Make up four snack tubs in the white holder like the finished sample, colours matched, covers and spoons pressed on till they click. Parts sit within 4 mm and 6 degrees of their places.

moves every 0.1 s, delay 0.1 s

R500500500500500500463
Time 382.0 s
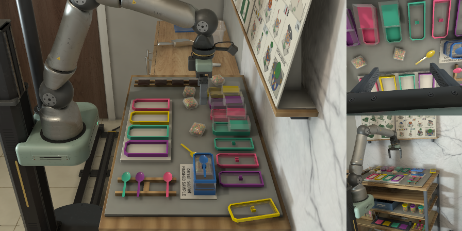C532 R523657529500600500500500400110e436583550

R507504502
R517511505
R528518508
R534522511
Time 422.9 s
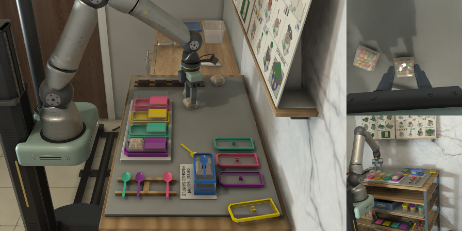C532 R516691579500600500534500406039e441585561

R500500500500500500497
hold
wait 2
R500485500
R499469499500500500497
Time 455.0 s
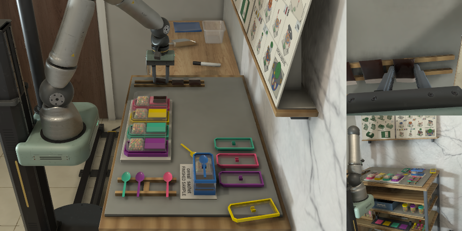C532 R487692622500600500400500500040e434583572

R500454494500496500500
R499464477500485500500
R500479459500474500500
R499491450500469500500
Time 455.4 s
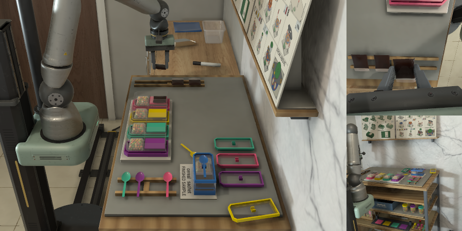C532 R487676615500600500401500484040e423579567

R499498447499466500500
R499500446499465500500
R499500447500465501500
R499500447500465501500
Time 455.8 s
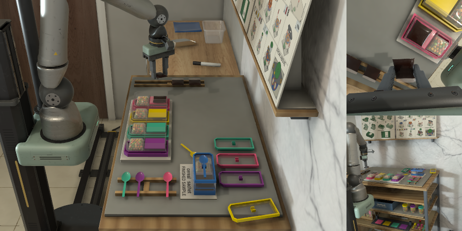C532 R487674592500600500421501438040e412576562

R499500446499465500500
R499500446499465500500
R499500447500466500500
R499504451500468500500
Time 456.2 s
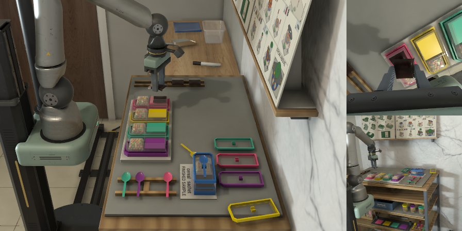C532 R487674569500600501463500407040e407575560

R499507457499472500500
R500514471499481500500
R500519484499489500500
R500513494
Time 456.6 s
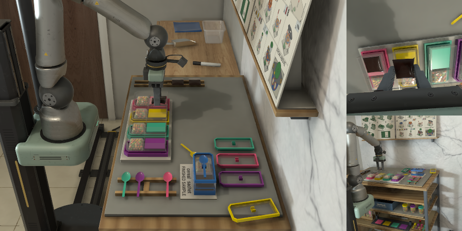C532 R487679553500600501497501400040e408576558

R500504499
hold
hold
hold
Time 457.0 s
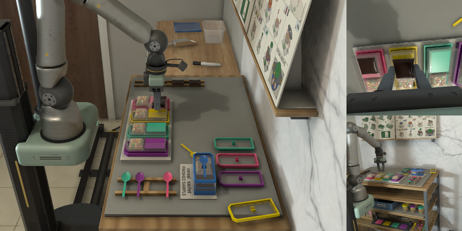C532 R487681552500600500499500400040e409576557

hold
hold
hold
hold
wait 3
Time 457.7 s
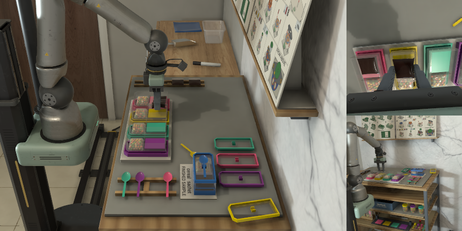C532 R487681552500600500499500400040e409576557

hold
R500504500
R500507500
R500505500500499500500
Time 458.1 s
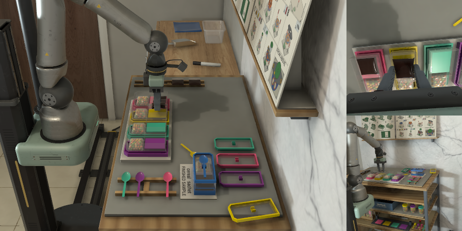C532 R487682552500600500499500400040e410576557

R500502500500499500515
hold
hold
R500499500500501500500
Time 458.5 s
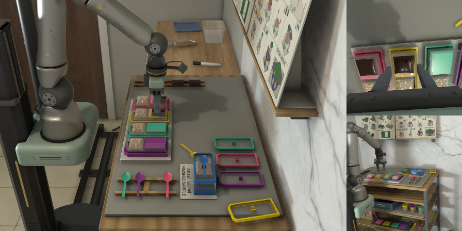C532 R487683552500600500500500400055e411576557

hold
hold
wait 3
R501486505500503500500
R504473514500509500500
